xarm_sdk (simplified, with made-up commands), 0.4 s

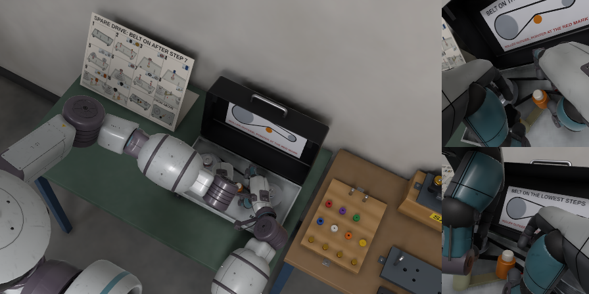R 671 -244 861, 29 53 -79, 85 23 47, 26, tips 24 26 133, 25 91 135, 9 54 93. L 610 -194 892, -1 0 -100, -87 -50 1, 31, tips 26 -22 134, 24 -92 135, 9 -55 93. Base. Camera -101 -485 2537, 45 20 -87, 48 -88 5
right.set_servo_cartesian([670.5, -243.7, 861.2, 149.6, -23.0, 117.9])
right.set_gripper_position(186)
right.move_thumb(24.2, 25.9, 133.1)
right.move_index(24.8, 90.7, 135.3)
right.move_middle(8.5, 54.1, 93.1)
left.set_servo_cartesian([610.2, -193.8, 891.6, 179.6, 0.2, -60.1])
left.set_gripper_position(219)
left.move_thumb(26.5, -22.4, 133.7)
left.move_index(24.5, -92.3, 135.2)
left.move_middle(9.0, -54.8, 92.5)
base.move(0.0, 0.0, 0.0)

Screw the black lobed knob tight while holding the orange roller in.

right.set_servo_cartesian([670.0, -241.6, 862.0, 149.6, -22.9, 117.9])
right.move_thumb(24.1, 26.0, 132.7)
right.move_index(24.8, 90.8, 135.4)
right.move_middle(9.0, 54.0, 92.5)
left.set_servo_cartesian([597.9, -183.4, 891.9, 179.7, 0.0, -60.1])
left.set_gripper_position(207)
left.move_thumb(23.6, -24.7, 132.7)
left.move_index(24.0, -92.5, 135.2)
left.move_middle(9.0, -54.8, 92.6)
base.move(-0.3, 0.5, 0.0)
